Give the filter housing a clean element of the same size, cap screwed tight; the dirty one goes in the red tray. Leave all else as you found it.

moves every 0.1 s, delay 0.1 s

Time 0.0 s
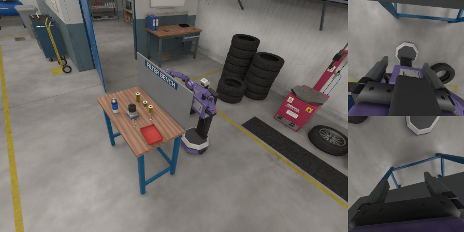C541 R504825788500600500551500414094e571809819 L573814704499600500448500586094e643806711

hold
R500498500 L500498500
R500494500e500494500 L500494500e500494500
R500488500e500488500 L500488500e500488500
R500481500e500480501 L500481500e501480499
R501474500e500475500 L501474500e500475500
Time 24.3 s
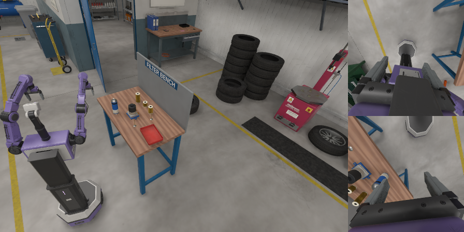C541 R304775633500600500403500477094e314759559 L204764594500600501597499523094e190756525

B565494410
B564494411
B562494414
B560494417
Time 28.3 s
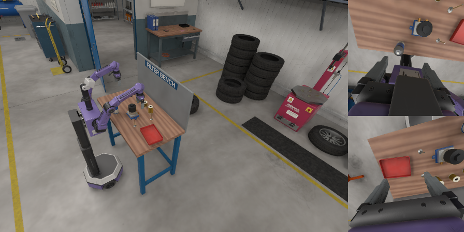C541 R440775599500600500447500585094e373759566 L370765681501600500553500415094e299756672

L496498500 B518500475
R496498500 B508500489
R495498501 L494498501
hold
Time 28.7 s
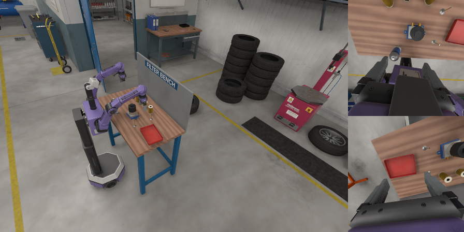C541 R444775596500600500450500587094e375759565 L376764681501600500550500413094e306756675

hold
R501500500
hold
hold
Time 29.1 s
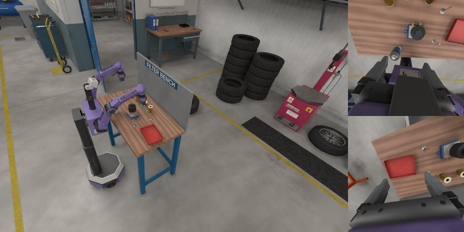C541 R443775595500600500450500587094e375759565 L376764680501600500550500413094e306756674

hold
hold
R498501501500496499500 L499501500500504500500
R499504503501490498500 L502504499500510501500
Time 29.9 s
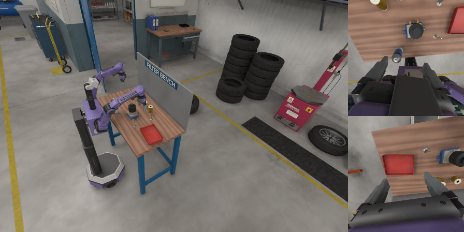C541 R442779597505600502427502569094e373758559 L378768680500600500523500403094e305756676

R492523517500439487500e509515448 L511526497500559500500
R493524518498436485500e516521447 L513528497500563500500
R494525518497435484500e519526452 L514529496500565500500
R493525519495435483500e526532457 L514529497500566500500
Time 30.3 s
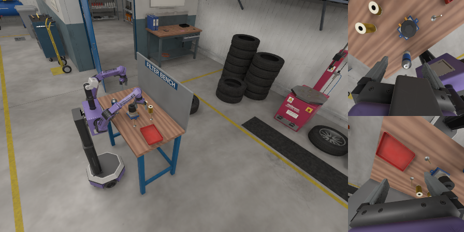C541 R440786603516598509402516507094e376764543 L381777679500600500458500409094e305756683

R492526519493435482500e532539463 L513529497500566500500
R492524519491435480500e536544469 L513528497499566499500
R493524518489436479500e535546475 L513528497499565500500
R493524517487437478500e528540481 L513528497499565500500
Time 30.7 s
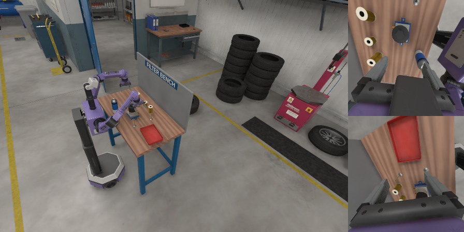C541 R437795609528595516427532439094e387776532 L386786678500600500408500461094e309760693

R493524517485439477500 L513529497500565500500
R493524517483440476500 L513529497500565499500
R492523517482441476500 L512529497500565499500e522527529
R491523517481443476500 L512528497500565499500e523530528
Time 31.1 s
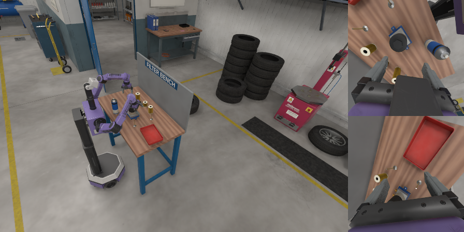C541 R436803614540589523491528404094e391785527 L390795677500600500405500531094e315767702

R492521515482450478500 L512529497500565500500e525532525
R495518513484459480500 L513529497500565500500e525534522
R497513509487470485500 L513529497500565500500
R497509506491480489500 L513529497500565500500
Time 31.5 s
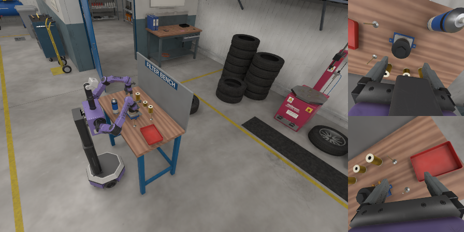C541 R434809619547584528543506410094e392788525 L394805676500600500449500586094e323778710

R498504504495489494500 L512529497499563500500
R498502502 L512529497499559500500e524539511
L510530498500550500500e521539510
L508530498500540500500e515533509
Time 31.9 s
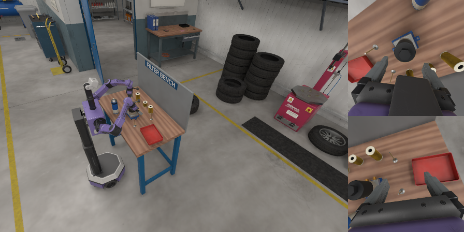C541 R433810620549582529552500415094e392788524 L398814675500600500514500599094e330790714

L505528498500527500500e508522508
L503523499500516500500
L501517499
L500512500
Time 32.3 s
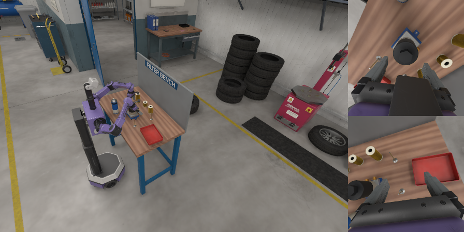C541 R433810620549582529552500415094e392788524 L399822675500600500538500593094e332796716

L500507500
hold
hold
hold
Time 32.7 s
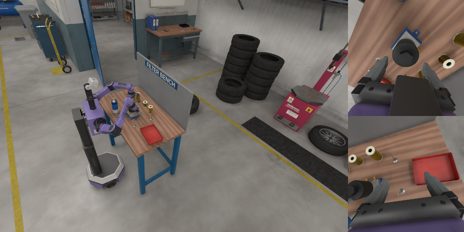C541 R433810620549582529552500415094e392788524 L399824675500600500538500592094e332797717

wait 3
L500500500500506500466
L500501500500513500500
R500500500 L499503500500526500500
L499505500500537500500e504512502
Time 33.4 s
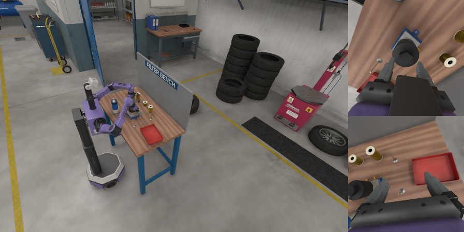C541 R433810620549582529552500415094e392788524 L399824675500600500548500588060e333798717

L499507500500546500500e505515502
L499507500500551500500
L499508499500551500500
L499508499500549500500
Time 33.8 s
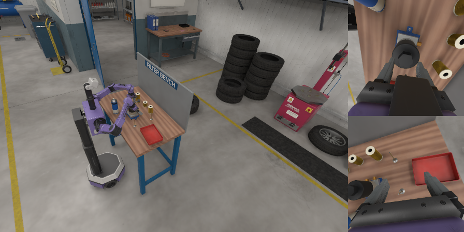C541 R433810620549582529552500415094e392788524 L399826675500600500586500551060e335804718

L500510499500540500500
L500513500500530500500
L500516500500517500500
L500517500
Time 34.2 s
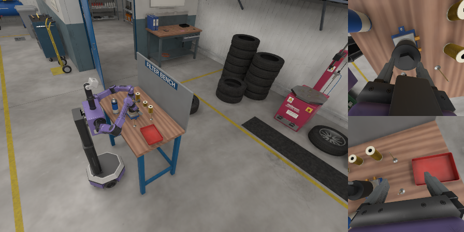C541 R433810619549582529552500415094e392788524 L399830675500600500599500515060e336810718

L500514500
L500511500500500500460
L499506500500500500460
L499503500500500500460
